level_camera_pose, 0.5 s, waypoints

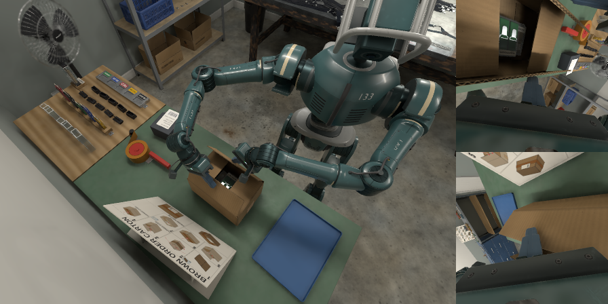R -82 773 336, 48 79 -39, -62 61 48, 0. L 6 773 439, -47 79 39, -62 -61 49, 0. Base. Camera 1830, -3 85 52, 100 3 0
R479693334548579461438561548000 L502693360453579539438439549000 B500500500

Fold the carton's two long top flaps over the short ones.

R485706343555572458443569544000 L496706350446572543443431544000
